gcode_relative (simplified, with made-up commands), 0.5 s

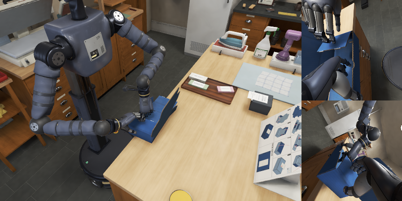R 434 -114 971, 46 39 -80, -10 92 39, 56, tips 15 11 125, 21 82 125, 4 83 125, -13 83 122, -28 84 109. L 383 31 915, -16 33 -93, -57 74 36, 64, tips 15 8 123, 15 -97 125, 6 -44 74, -10 -40 66, -22 -39 59. Base. Camera 870 -669 1799, -39 62 -68, 85 52 -1

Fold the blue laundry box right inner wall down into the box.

T1 G91 G1 X18.8 Y3.7 Z-11.6 A2.3 B-9.2 C-7.6 S58.2
T1 M100 (index) -0.5 0.4 0.3
T2 G91 G1 X0.0 Y0.0 Z0.0 A0.0 B0.0 C0.0 S61.7
T2 M100 (index) 1.1 2.0 0.8
